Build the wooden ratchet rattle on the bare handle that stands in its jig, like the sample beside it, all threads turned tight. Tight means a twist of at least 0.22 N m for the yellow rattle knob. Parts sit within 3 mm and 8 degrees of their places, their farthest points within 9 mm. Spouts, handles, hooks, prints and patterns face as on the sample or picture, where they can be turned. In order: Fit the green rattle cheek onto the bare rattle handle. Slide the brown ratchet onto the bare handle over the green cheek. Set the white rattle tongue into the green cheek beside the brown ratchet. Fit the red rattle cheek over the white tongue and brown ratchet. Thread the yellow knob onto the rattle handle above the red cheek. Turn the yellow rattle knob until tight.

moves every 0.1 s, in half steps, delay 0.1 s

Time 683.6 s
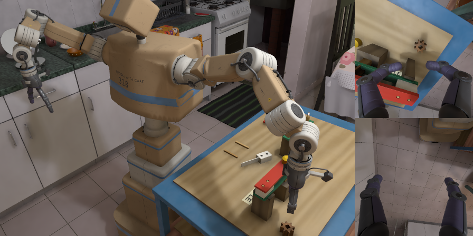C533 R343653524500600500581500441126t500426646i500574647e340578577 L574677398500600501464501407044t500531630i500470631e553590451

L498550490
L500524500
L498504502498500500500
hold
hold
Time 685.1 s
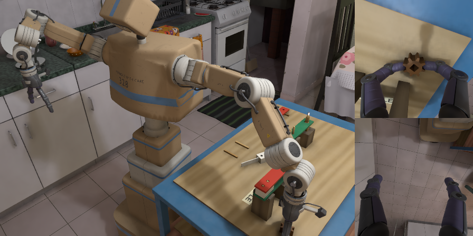C533 R344653524500600500581500441126t500426646i500574647e340578577 L574702394500600500455500411029t500524631i500478631e552606445

Lt500499496i500510494
Lt500495495i500515491
Lt500492495i500514492
Lt500489496i500515493
hold
hold
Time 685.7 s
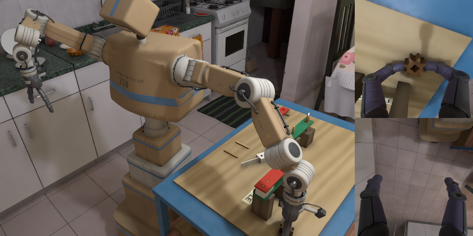C533 R344653524500600500581500441126t500426646i500574647e340578577 L574703394500600500455500411029t500525630i500479630e552606445

L501476504i500516493
L501452506
L500426510500496500500
L499412518500492500500
L501406530500484500500
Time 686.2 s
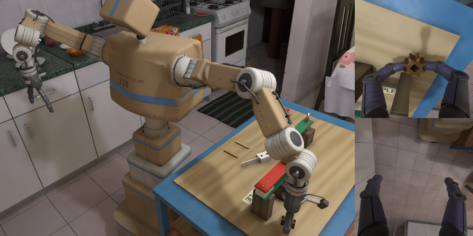C533 R344653524500600500581500441126t500426646i500574647e340578577 L574692395500600499457499410028t500524630i500479631e553600447

L502408542500476500500
L504412554500470500500
L503418560502466500500
L503418560502466500500e520456554
L503424556500468500500e516460552
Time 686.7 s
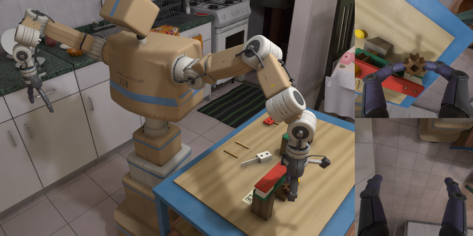C533 R344653524500600500581500441126t500426646i500574647e340578577 L575669407500600498481498402028t500524630i500479631e559583460

L503442546502474500500e506468540
L501460534502482500500
L499476518502490500500
hold
L501498504
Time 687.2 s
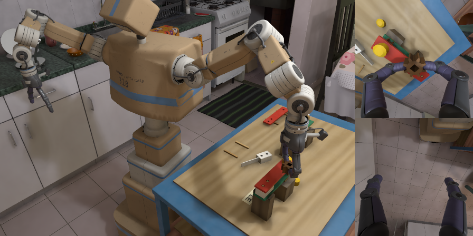C533 R344653524500600500581500441126t500426646i500574647e340578577 L576658415501600498498498400028t500524630i500479631e562576471

hold
hold
B495499500
B486498500
B477496500
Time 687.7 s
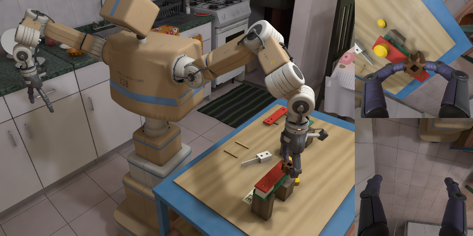C533 R344653525500600500581500441126t500426646i500574647e340578578 L576658416501600499498499400028t500524630i500479631e562576471

B467494500
B459492500
B452491500
B446490501
B440489501
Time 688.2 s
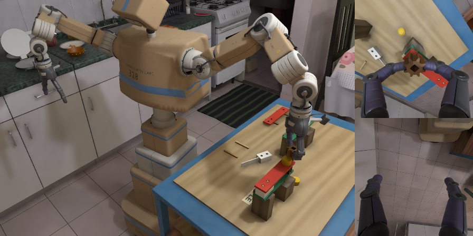C533 R354653545500600500581500441126t500426646i500574647e348578596 L586658437501600498498498400028t500524630i500479631e571575489

B437489500
B433488500
B432488501
L498496502 B432488501
B436488500
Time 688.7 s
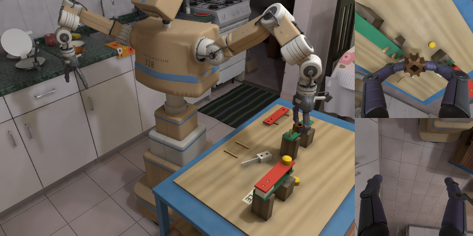C533 R370653577500600500581500441126t500426646i500574647e364578627 L602658470501600498498498400028t500524630i500479631e586576521

B439489500
B445490500
B452491501
B458492501
B466494500
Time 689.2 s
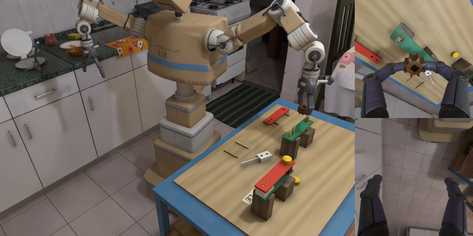C533 R383653605500600500581500442126t500426646i500574647e378578655 L615658497501600498499498400028t500524630i500479631e600576550

B476496500
B485497500
hold
hold
hold
